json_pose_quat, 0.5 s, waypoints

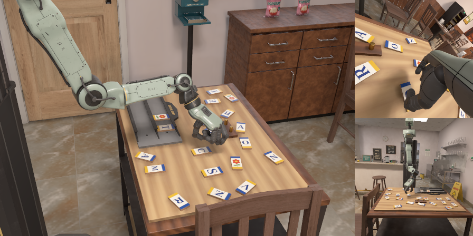R 621 156 59, -2 -4 -100, 88 -48 0, 31, tips 21 21 131, 21 91 133, 8 53 89, -14 49 80. Base. Camera 470 -1107 944, 2 85 -52, 100 -1 1
{"arm": {"position": [0.621, 0.156, 0.059], "rotation": [0.011, 0.859, 0.512, -0.020], "gripper": 0.031, "thumb": [0.021, 0.021, 0.131], "index": [0.021, 0.091, 0.133], "middle": [0.008, 0.053, 0.089], "ring": [-0.014, 0.049, 0.080]}, "base": [0.000, 0.000, 0.000]}

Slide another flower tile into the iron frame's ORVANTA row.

{"arm": {"position": [0.721, 0.074, 0.045], "rotation": [-0.028, 0.711, 0.702, 0.036], "middle": [0.007, 0.052, 0.089]}}
